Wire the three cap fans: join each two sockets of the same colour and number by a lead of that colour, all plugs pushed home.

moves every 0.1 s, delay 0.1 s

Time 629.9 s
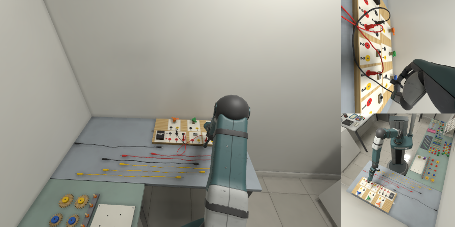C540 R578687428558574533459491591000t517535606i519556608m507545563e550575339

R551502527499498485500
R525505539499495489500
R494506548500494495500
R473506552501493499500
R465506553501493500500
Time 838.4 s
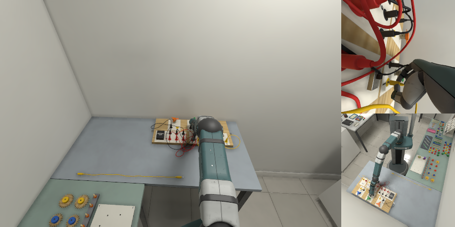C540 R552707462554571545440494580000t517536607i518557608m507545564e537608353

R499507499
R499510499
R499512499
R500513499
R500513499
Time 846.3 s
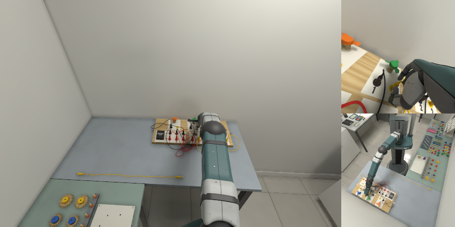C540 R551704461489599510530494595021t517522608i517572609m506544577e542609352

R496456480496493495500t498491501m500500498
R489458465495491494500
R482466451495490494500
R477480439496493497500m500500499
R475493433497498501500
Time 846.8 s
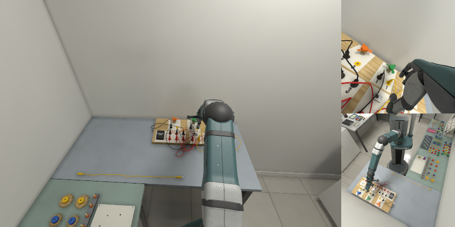C540 R545686441496600503517497599034t515513609i516580611m506544575e538578343

R475501430498500503500
R475503429499501503500
R475503429499500503500
R475504430499500503500
R475507432499500503500
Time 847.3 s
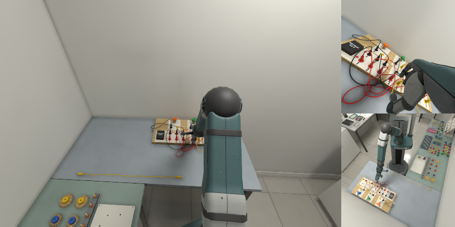C540 R533687405491600503517499599034t515513609i516580611m506544574e534560329

R476510434499499503500
R477516438499498502500
R478522443499497502500
R481529450499497501500
R483533457499496501500
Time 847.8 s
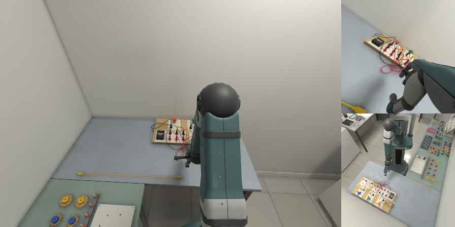C540 R522696374488599502514499599034t515513609i516580611m506544574e529558328

R487529466499496500500
R490522475
R495512486
R497504496500499500500
R499500500
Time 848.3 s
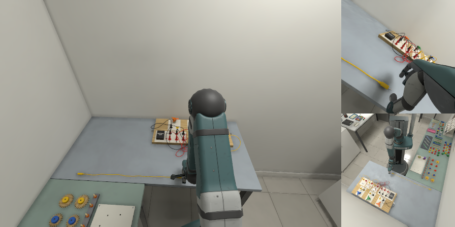C540 R518706363488599501509500600034t515513609i516580611m506544574e526566334

R499500500500500500500
R500500500
Rt501505498i501495497
R498502501t502513497i501489497
R495506501500499500500
R491510502500498500500i501494499
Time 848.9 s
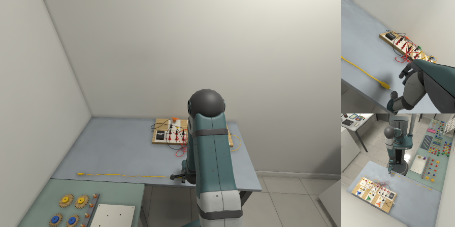C540 R517707363487599501509500600020t517523607i517571608m506544574e525567335

R489511504500497500500t501507500i501494500
R489513503500497500500t500501500i500497499
R490514503500497500500t500504497i502489495m500500498
R492514502500498500500t500499500i500498500m500499500
R495513501t501501500m500500501
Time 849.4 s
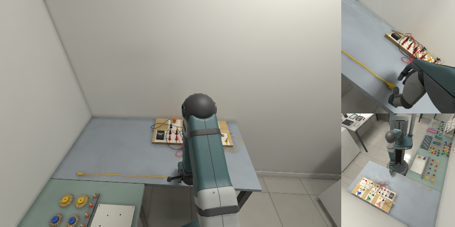C540 R512713365487599500504500600009t517529605i518561605m506543573e521574340

R498513500500499500500t501506499i501495499m500500499
R500513499t500501501i500501501m500500501
R500511500
R500508500m500500501
R500505500t500499500
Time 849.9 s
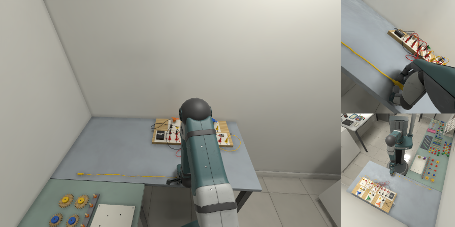C540 R512719365487599500503500600008t518530606i518563608m506543574e520579343

hold
hold
Rt500504501i500496501
hold
Ri500496501
Rt500503500i500495500
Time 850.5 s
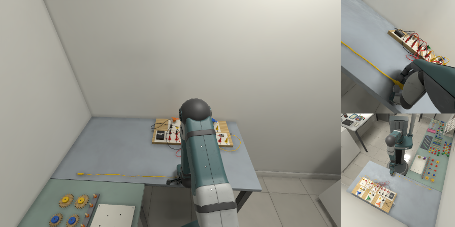C540 R512719365487599500503500600004t518533606i518560608m506543574e520580343

hold
Rt500498500i500498500
Rt500498500i500500499m500500499
Ri500501500m500500498
Rt500500501i500500501m500500497
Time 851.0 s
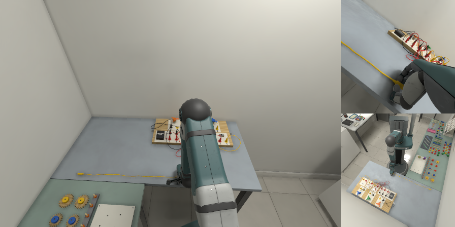C540 R512719365487599500503500600002t518533605i519558606m506543573e520580343

Rt500500501
hold
R500502499
hold
R500502499500498499500
R500502499500494496500
R500501500501488492500
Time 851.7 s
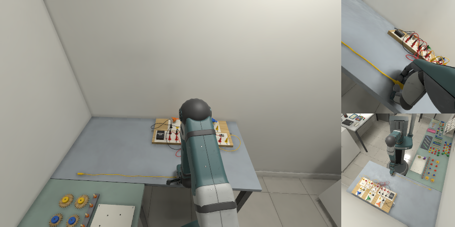C540 R512719365489599501501500600002t518534605i519558607m506543571e520580343

R499501500501482487500
R499501500502477484500i500499500m500500499
R499501500504474482500t500501500
R499501499507472481500
R499501499508472480500
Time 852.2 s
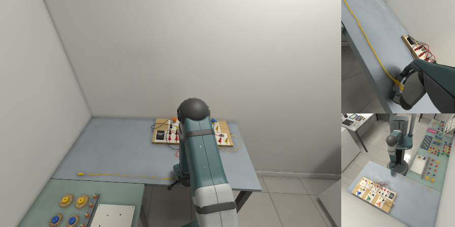C540 R512719365513599506465499594002t518533606i519557607m506543570e517579342

R499501499510474481500
R499502499511477483500
R500502499510481486500
R500502499508487489500
R500502499505492493500
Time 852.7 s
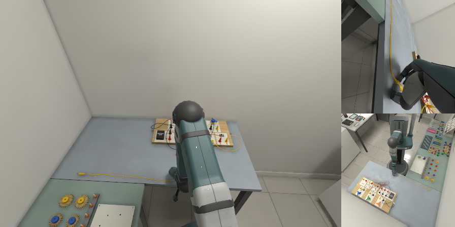C540 R513718366534588533431499572002t518534605i518558607m506543570e514583344

hold
hold
R501502500t500501500i500498500
Rt500504499i501495499m500500499
Rt501508497i502492497m500500497
